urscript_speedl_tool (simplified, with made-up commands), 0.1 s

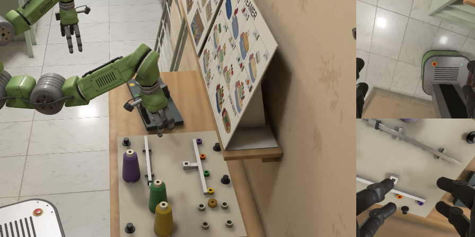R -46 969 1218, 15 98 12, -54 -2 84, 54, tips 18 -35 146, 18 35 146, -18 35 147, -18 -35 147. L -423 1017 1822, 0 100 0, 38 0 -92, 126, tips 18 74 147, 18 -74 147, -18 -74 147, -18 74 147. Base. Camera 1144, 1 61 79, 100 -1 0

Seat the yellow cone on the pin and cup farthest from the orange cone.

right: speedl(in_tool([0.107, -0.196, -0.027, -0.07, 0.09, -0.32]), a=5)
right: rq_move(145)
right: set_thumb([0.000, 0.000, 0.000])
right: set_index([0.000, 0.000, 0.000])
right: set_middle([0.000, 0.000, 0.000])
right: set_ring([0.000, 0.000, 0.000])
left: speedl(in_tool([0.000, 0.000, 0.000, 0.00, 0.00, 0.00]), a=5)
left: rq_move(0)
left: set_thumb([0.000, 0.000, 0.000])
left: set_index([0.000, 0.000, 0.000])
left: set_middle([0.000, 0.000, 0.000])
left: set_ring([0.000, 0.000, 0.000])
set_base([0.000, 0.000, 0.00])
